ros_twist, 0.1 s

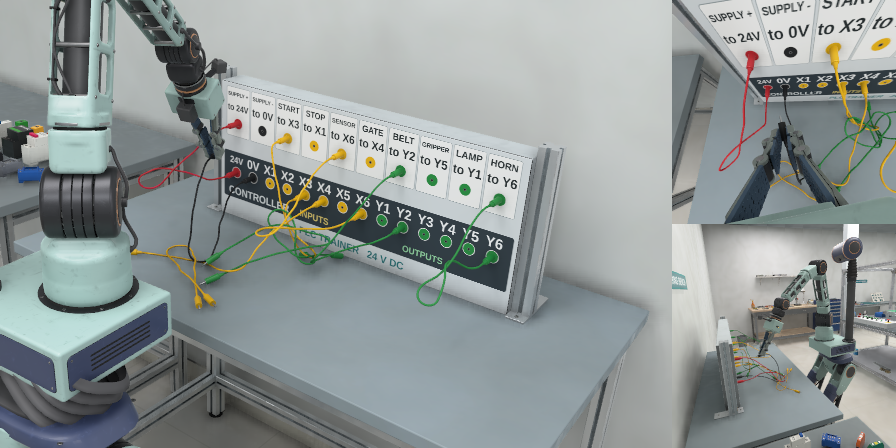R 547 182 229, 49 10 -87, 20 -98 -1, 11. Base. Camera -715 -863 796, 79 46 -41, 52 -85 6

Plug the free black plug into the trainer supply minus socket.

twist: {linear: {x: 0.154, y: -0.026, z: 0.057}, angular: {x: -0.06, y: -0.03, z: -0.65}}
gripper: {position: 0.000}
cmd_vel: {linear: {x: 0.000, y: 0.000}, angular: {z: 0.00}}
